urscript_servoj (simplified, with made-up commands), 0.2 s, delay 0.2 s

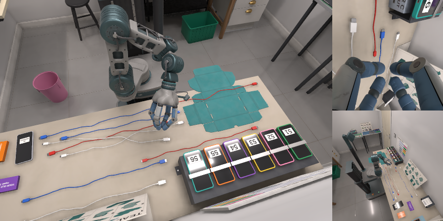R joints 33 -116 -2 136 70 43 76, 465 24 980, 64 -38 -66, 42 -55 72, 20, tips 0 -20 157, 19 0 157, 0 19 157, -19 0 157. Torso joints 519. Base. Camera 779 -64 1668, -47 17 -86, 29 96 2
servoj([0.5753, -2.0203, -0.0267, 2.3682, 1.2206, 0.7523, 1.3337])
rq_move(224)
set_thumb([0.000, -0.020, 0.157])
set_index([0.019, 0.000, 0.157])
set_middle([0.000, 0.019, 0.157])
set_ring([-0.019, 0.000, 0.157])
set_torso([0.519])
set_base([0.000, 0.000, 0.0000])

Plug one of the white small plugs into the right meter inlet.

servoj([0.6020, -1.9658, 0.0454, 2.3519, 1.1905, 0.7363, 1.5289])
set_ring([-0.020, 0.000, 0.158])
